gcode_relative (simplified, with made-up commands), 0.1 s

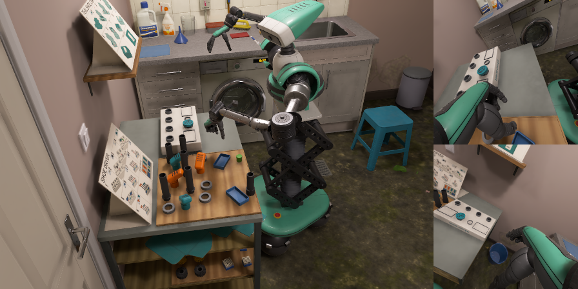R 340 -346 360, 1 20 -98, 100 0 1, 96, tips 15 -12 123, 21 106 124, 4 106 125, -13 107 122, -28 104 102. L 406 160 118, -20 2 -98, -41 91 10, 29, tips 15 -16 124, 15 -77 126, 6 -43 74, -10 -40 66, -21 -39 60. Base. Camera 503 1637 1118, -4 -81 -58, -99 9 -6

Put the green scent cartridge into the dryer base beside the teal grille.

T2 G91 G1 X-15.6 Y17.5 Z-4.5 A-1.0 B0.3 C0.4 S28.6
